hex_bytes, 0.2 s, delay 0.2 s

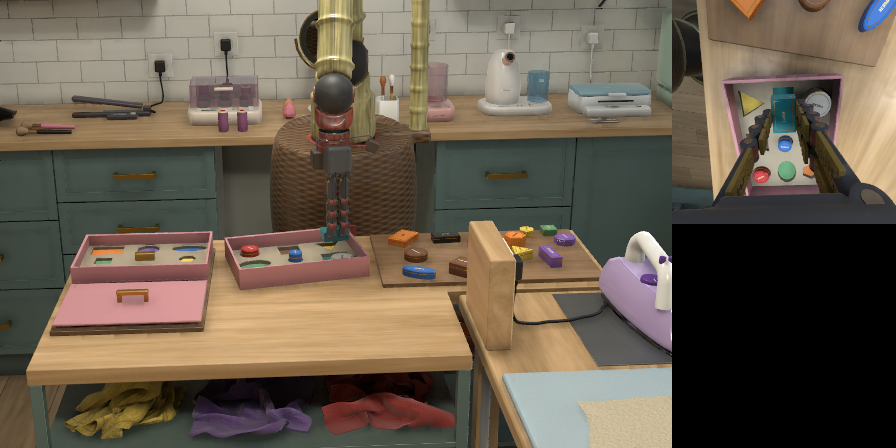R -8 744 2061, 0 100 1, 25 1 -97, 33. Camera 829, 0 34 94, 100 1 0

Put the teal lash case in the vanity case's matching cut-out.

80C7FA872800800800CC2
